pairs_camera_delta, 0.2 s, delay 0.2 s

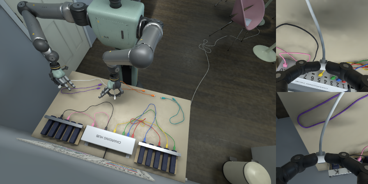R -588 -49 961, -13 79 60, 94 28 -17, 10, tips 0 -16 130, 23 101 130, 0 11 131, -23 103 128. L -173 32 932, -10 79 60, 99 2 13, 7, tips 0 15 129, 23 -96 134, 0 -10 131, -23 -102 129. Base. Camera 966, 5 -46 -89

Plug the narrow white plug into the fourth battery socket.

R: position x=+36 y=+7 z=-22 rotation rx=+0.1 ry=-0.3 rz=-0.9 grip=-10 thumb thumb_x=+0 thumb_y=+19 thumb_z=-14 index index_x=+0 index_y=+0 index_z=+0 middle middle_x=+0 middle_y=-27 middle_z=-20 ring ring_x=+0 ring_y=+0 ring_z=+0 | L: position x=+36 y=+11 z=-22 rotation rx=-0.1 ry=+1.3 rz=+2.2 grip=-7 thumb thumb_x=+0 thumb_y=-18 thumb_z=-13 index index_x=+0 index_y=+0 index_z=+0 middle middle_x=+0 middle_y=+26 middle_z=-20 ring ring_x=+0 ring_y=-3 ring_z=-3 | base forward=+0 left=+0 turn_left=+0.0
